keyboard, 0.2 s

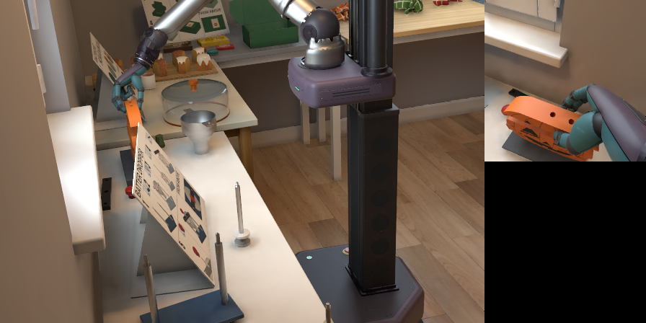R -398 704 1977, 11 90 -43, -97 0 -25, 30, tips 15 24 124, 24 69 125, 6 69 125, -10 42 56, -22 42 51. Base. Camera 1668, -3 42 91, 100 8 0

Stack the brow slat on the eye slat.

> a1 f1 x15
